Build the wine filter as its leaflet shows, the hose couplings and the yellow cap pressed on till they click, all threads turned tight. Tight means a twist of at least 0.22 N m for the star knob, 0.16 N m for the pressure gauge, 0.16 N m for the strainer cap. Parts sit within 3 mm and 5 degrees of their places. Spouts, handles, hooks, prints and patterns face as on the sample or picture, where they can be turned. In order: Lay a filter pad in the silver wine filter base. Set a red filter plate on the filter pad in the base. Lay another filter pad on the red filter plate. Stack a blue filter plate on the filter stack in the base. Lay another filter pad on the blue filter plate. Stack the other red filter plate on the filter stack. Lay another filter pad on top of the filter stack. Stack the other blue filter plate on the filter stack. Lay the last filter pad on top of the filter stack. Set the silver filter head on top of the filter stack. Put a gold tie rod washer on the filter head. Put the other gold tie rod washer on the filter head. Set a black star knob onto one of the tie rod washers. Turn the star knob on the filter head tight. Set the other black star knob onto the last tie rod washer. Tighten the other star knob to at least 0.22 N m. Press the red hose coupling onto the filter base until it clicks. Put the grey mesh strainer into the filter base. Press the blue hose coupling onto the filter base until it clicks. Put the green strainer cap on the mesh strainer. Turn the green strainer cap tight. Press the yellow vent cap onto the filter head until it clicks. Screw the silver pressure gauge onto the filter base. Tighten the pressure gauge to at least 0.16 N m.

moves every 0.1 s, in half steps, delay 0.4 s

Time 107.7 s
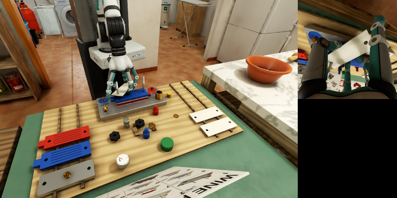C539 R475603395509597478596486476056t500464646i595469643m521530646r479530646l408470643e443481485

R500492500512500504500
R498494500510500504500
hold
R498498500504500502500
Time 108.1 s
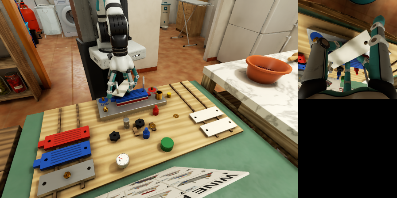C539 R475601395503600491597495475056t500464646i595469643m521530646r479530646l411471644e445482480

hold
hold
hold
R500496500
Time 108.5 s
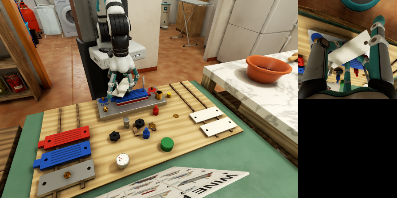C539 R475600395500600499597499474056t500464647i595469643m521530646r479529646l411471645e446483476

R500494500
R498490500
R498486502
R498478502
R498474500
